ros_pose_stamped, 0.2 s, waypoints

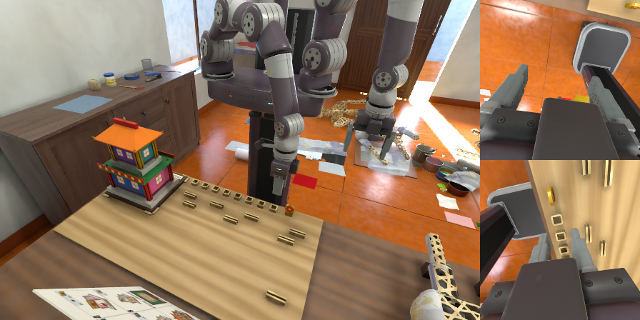R 304 158 863, 0 -2 -100, 100 -1 0, 33. L 165 376 983, 1 1 -100, 0 -100 -1, 94. Base. Camera 893 280 1384, -75 -33 -58, -41 91 1
right_pose: {position: {x: 0.3036, y: 0.1585, z: 0.8626}, orientation: {x: 0.710, y: 0.705, z: -0.005, w: 0.006}}
right_gripper: {position: 0.0329}
left_pose: {position: {x: 0.1646, y: 0.3757, z: 0.9829}, orientation: {x: -1.000, y: 0.001, z: -0.004, w: 0.004}}
left_gripper: {position: 0.0940}
base: {forward: 0.0000, left: 0.0000, turn_left: 0.000}

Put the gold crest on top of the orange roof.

right_pose: {position: {x: 0.2957, y: 0.1968, z: 0.8297}, orientation: {x: 0.709, y: 0.705, z: 0.001, w: 0.000}}
left_pose: {position: {x: 0.1648, y: 0.3757, z: 0.9828}, orientation: {x: -1.000, y: 0.001, z: -0.004, w: 0.004}}
